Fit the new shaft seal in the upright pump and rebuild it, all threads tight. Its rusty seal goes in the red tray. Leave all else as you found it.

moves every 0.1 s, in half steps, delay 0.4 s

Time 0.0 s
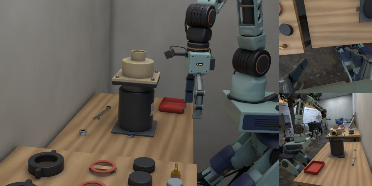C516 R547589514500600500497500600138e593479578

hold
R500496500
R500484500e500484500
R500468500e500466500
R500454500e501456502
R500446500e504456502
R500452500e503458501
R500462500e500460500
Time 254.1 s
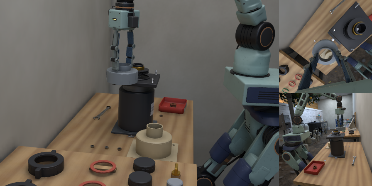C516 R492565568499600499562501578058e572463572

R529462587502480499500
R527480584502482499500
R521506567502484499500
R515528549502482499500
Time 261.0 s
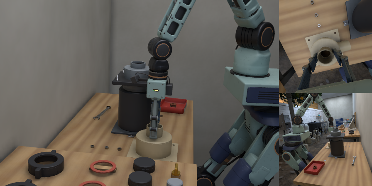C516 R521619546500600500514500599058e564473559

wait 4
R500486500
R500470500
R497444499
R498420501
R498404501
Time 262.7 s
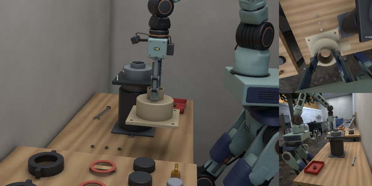C516 R520583547500600500514500599056e583459571

R467404520
R455414527
R446432535
R438460540
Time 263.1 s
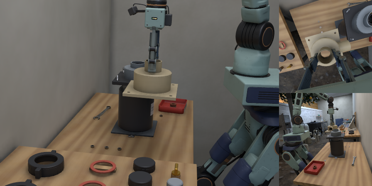C516 R516560549500600500514500599056e591454579

R435484546
R435496562e458516488
R442498579
R466498591
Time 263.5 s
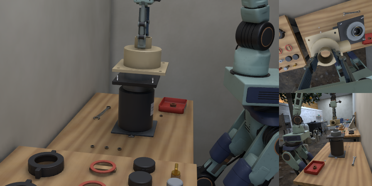C516 R506543556500600500514500599056e590454580

R490498599
R518498599
R534498599
R542502594
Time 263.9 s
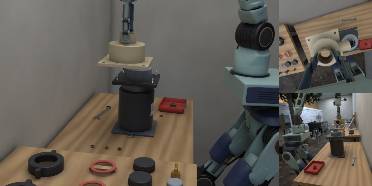C516 R493543570500600500514500599056e581458579

R544508588
R535516570
R522524545
R511536522
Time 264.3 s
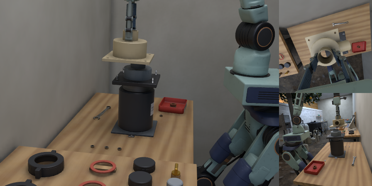C516 R498543592499600500514501599056e583456585

R504544507
R503546501
R502542499
R500522500
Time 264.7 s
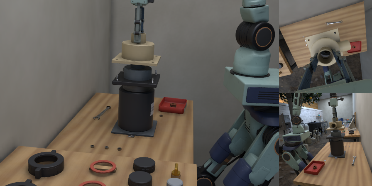C516 R504549605499600500514500599056e588454590

hold
hold
R502496499
hold
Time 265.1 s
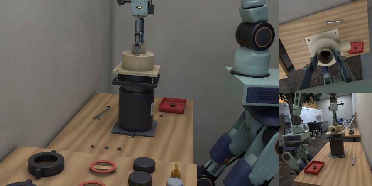C516 R505559606499600500514500599056e585455589

R502502499
R502508499
R502512499
R500510500
R500510500
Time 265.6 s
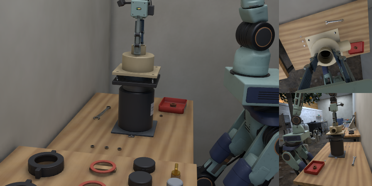C516 R504559606499600500514500599056e584455589

R502510499
R502510499
R500510500
hold
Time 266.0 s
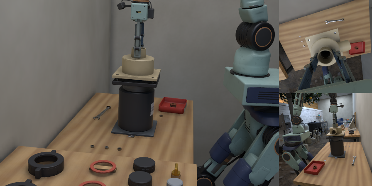C516 R504562606499600500514500599056e583455589

hold
hold
R500502500499500498513
hold
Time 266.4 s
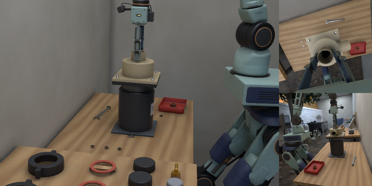C516 R505565605499600500514500599056e582456589

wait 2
R502498499
R500486500
R500470500
R501448502
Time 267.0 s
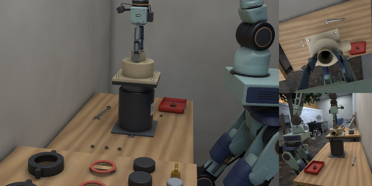C516 R504565606500600500514500599069e581456588

R502432503500500500460
R509426511500502500460
R515430521500504500460
R524452532500504500465
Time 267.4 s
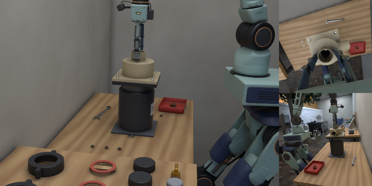C516 R505562605500600500514500599069e583456589

R532482541500504500500
R542512554500504500500
R548534564500504500500
R552550571499504498500
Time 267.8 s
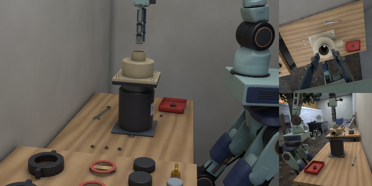C516 R506547608500600500515500599044e590453591

R553558573499504498500
R555560572502504499500
R553558569503506501500
R549560562
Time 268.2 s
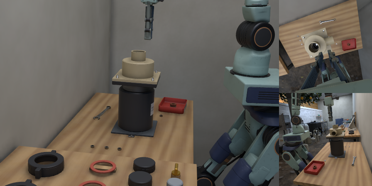C516 R515548619499600500518501598022e596452595

R536562548500504500500
R524576532
R516594519502504499500e432518496
R507604508502504499500
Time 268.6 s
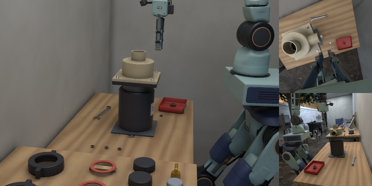C516 R527561635499600499522501598022e597452597

R501606502502504499500
R500608500501506502500
R502610499501506502500
R500608500
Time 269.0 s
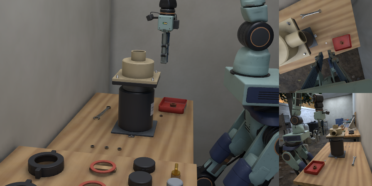C516 R533578642500600499525501597022e587454598

R500608500500504500500
R500604500
R499596498501504502500
R501578497
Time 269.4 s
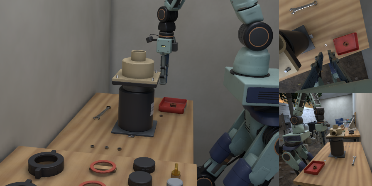C516 R533602643500600499528501596022e568462601

R499554498501502502500
R500528500
hold
R500500500
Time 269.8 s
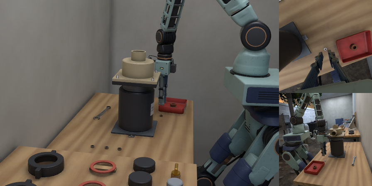C516 R534625643501600500531500595022e553475612

hold
R498502501
R498512501498504501500
R497522502
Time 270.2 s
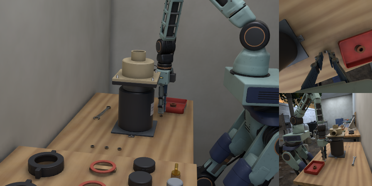C516 R534632642500600500532500595022e550480617

R497526502500504500500
R500520500
R500512500500500500500
hold
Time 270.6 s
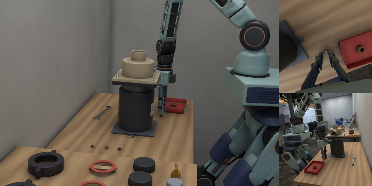C516 R533634643499600499534501594022e550480618

R498504501500500500490
R500504500500500500478
hold
R500502500
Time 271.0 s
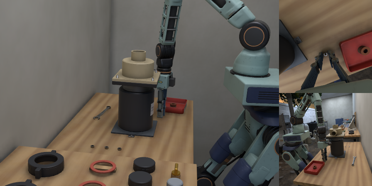C516 R533637643500600500534501594022e548484621

hold
hold
hold
hold
